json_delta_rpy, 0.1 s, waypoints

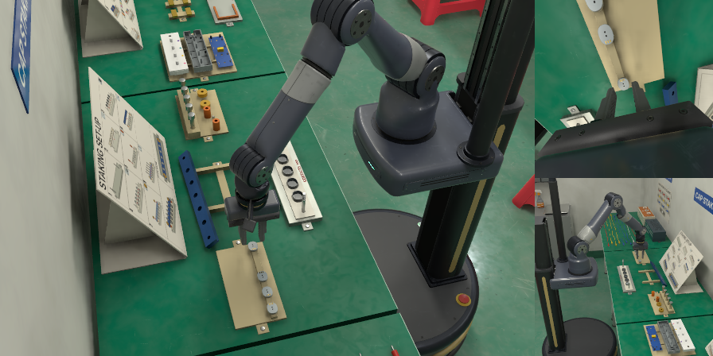R 510 220 852, 1 0 -100, 100 -1 1, 30. Base. Camera 698 1082 1925, -18 -68 -71, -97 25 0

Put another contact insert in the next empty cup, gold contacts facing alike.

{"arm": {"position": {"x": -0.1, "y": 0.1, "z": -11.5}, "rotation": {"roll": -0.1, "pitch": 0.1, "yaw": 0.1}}, "base": {"forward": 0.5, "left": -0.6, "turn_left": 0.1}}
